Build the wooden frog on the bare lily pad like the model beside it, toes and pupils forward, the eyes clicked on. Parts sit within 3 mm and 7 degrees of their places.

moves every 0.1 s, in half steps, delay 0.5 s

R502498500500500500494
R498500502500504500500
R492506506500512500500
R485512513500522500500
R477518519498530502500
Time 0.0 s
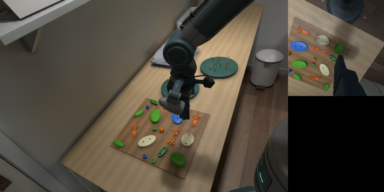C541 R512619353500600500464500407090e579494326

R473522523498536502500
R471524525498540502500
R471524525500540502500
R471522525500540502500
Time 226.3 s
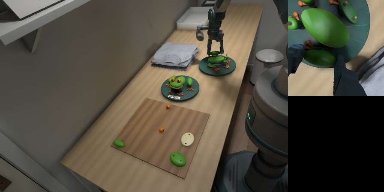C541 R580669523491600502401490514064e602532463

R502508498
hold
R502500496
hold
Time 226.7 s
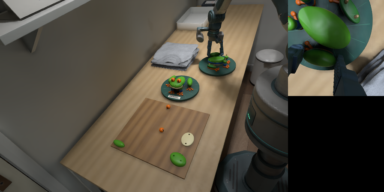C541 R580671524491600502402491515064e602534464

hold
R502498496500500500510
R502498496500500500505
hold
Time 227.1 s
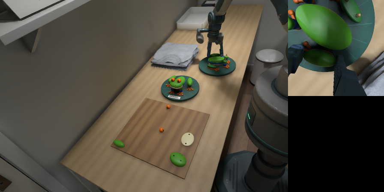C541 R580673524491600502402490515064e602535465

hold
R502498498
hold
hold
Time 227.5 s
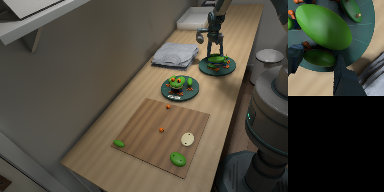C541 R580673524491600502402491515064e602535465

hold
hold
R500496498
R500492498
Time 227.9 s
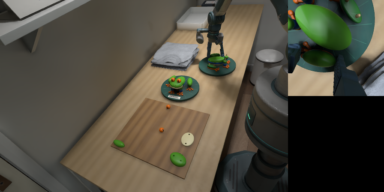C541 R580673524491600502402491515069e602535465

R500474498
R498452496
R487430485500492500500
R475420469500482500500
R456434448500470500500
R439456431498462500500
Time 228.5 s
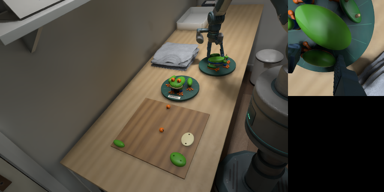C541 R580673524491600501402491515069e602535465

R430474423498460500500
R430478421500460502500
R430478419500460502500
R430478419498460500500
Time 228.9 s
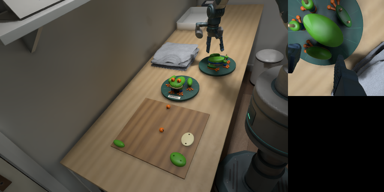C541 R578663522491600501401491511069e602527458

R430482419498462500500
R430484421498462502500
R430490419498460502500
R428492419498460500500
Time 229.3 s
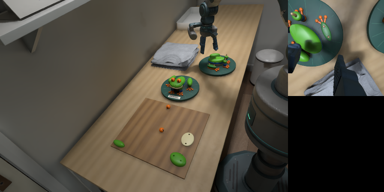C541 R563654506491600499402491481069e595519449

R428496419500460500500
R430496419500460502500
R432498419498460502500
R430498419498462502500
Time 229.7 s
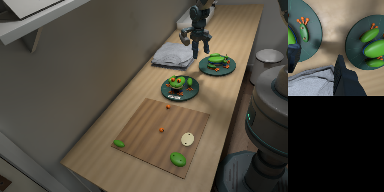C541 R549651489492600496411491455069e588515440

R428498419498462500500
R428498419498460500500
R430498419498460502500
R430496419500460502500
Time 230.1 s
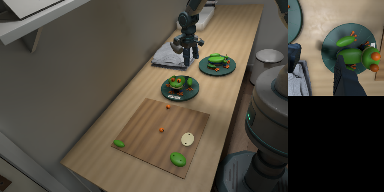C541 R533650473494600494428491431069e579514431

R430496419500462502500
R430498419498462500500
R430498421498460500500
R430498421498460502500
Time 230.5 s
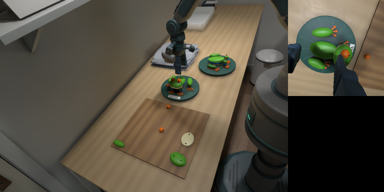C541 R518650456496600492451491413069e571515424

R430500421498460502500
R430506421498460502500
R430510421500460502500
R432516421500462502500
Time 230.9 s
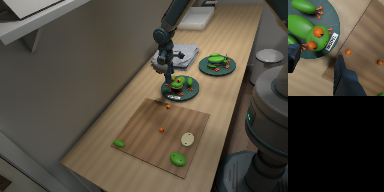C541 R503650440499600491477491403069e562517415

R432520423498462500500
R432524425498460500500
R432524425498460502500
R434524425500462502500
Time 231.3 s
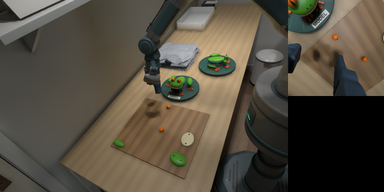C541 R488651423501600490507490401069e553522407

R434524425500462502500
R434526425498460502500
R432526425498460502500
R435526427498462500500
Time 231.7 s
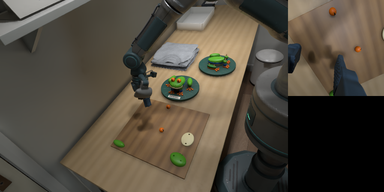C541 R473655407504599491535490407069e543531399

R437526429500462500500
R441524435500464502500
R458520452498474502500
R475516471498482502500
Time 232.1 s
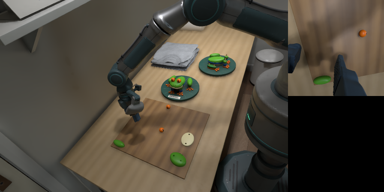C541 R459661391507599492560490421069e534544390

R489510488
R496502494500496502500
R502498498
hold
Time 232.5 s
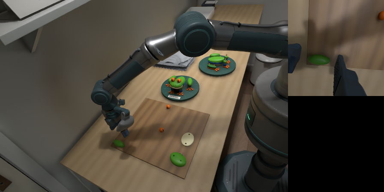C541 R445666376509599495579490440069e526563381

hold
hold
hold
hold
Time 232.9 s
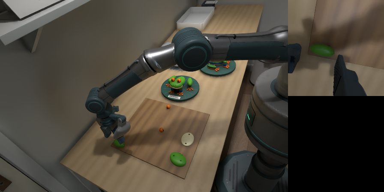C541 R441669372509599495584490447069e524571379

R506496506
hold
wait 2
R504508500500500500503
R506522500
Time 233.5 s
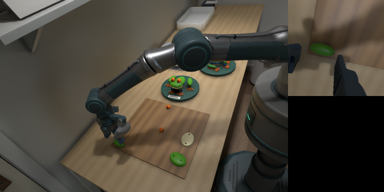C541 R441669371509599495585490448069e524571379

R506534500500502500500
R506538500
R506534502
R506526502
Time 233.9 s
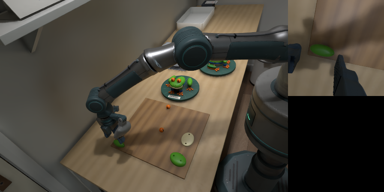C541 R441669372509599495585490447069e524570379

R502518502498500502500
R502514500
hold
R504500500
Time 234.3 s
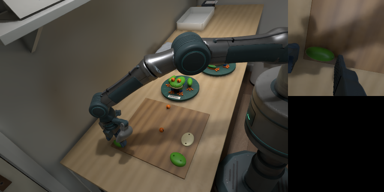C541 R442677372509599495584490447072e523574379

hold
hold
hold
R504498502500500500488
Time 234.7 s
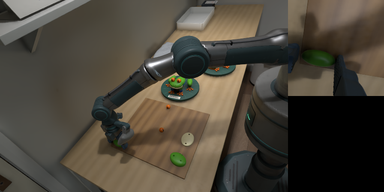C541 R442681372509599494584490447072e523578379

hold
hold
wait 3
R504498500500500500495
hold
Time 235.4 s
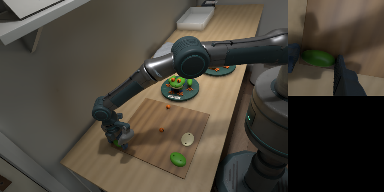C541 R441681372508599494584490447066e523578379

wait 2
R506478502
R510458506
R527438521500502500500
R548434540
R567440557500502500500
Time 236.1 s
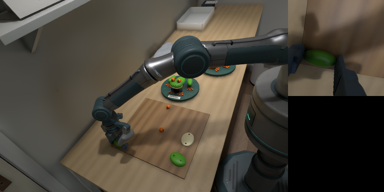C541 R442681372508600495584491447064e523577379

R579456566500504498500
R583466570
R583468572500502498500
R583468572500502498500
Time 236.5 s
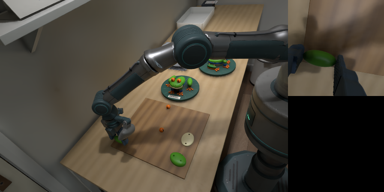C541 R445673374508600495584490446064e524569380

R585468570500504498500
R585468570
R583468570
R583468572502502500500
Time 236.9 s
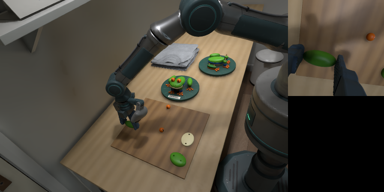C541 R461665388508600494583490445064e532547387

R583470572500504498500
R583472570500504498500
R583474570500504498500
R585478572
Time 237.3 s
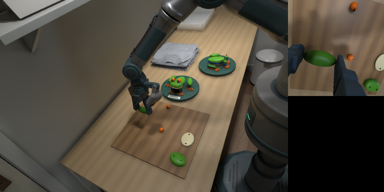C541 R478659403508600494582490443064e541533395

R585482572502502498500
R585486572502504498500
R585488572
R585492572500502500500
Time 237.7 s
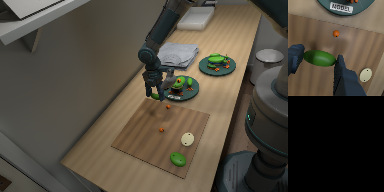C541 R495653417508599493580490441064e552522403

R585496572500502500500
R585496572502504500500
R585498570502504498500
R585498570
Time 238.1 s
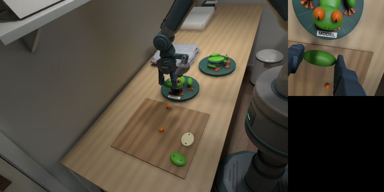C541 R513650433508599493578490439064e562515410

R583498572502502498500
R585498572502504500500
R585498570
R585498570502502498500
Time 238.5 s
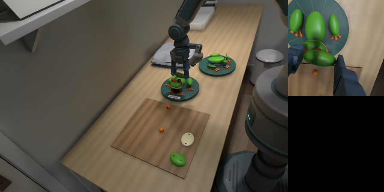C541 R531650448507600493577490437064e572511418

R583500570502504498500
R583506570
R583514570500502498500
R583524568500502498500
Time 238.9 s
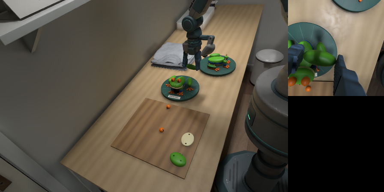C541 R548650463507600493576490436064e581510426

R577534566502504498500
R565552553
R548566538502502500500
R525562521
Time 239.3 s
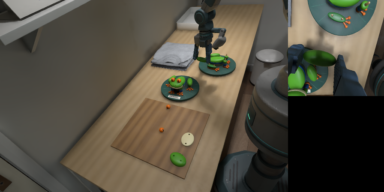C541 R564650476507600493575490434064e590510434

R508544508
R500522498
R500508496
hold
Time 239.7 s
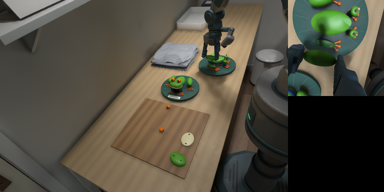C541 R581660490507599492573489433064e596516445

hold
R500498498
hold
hold
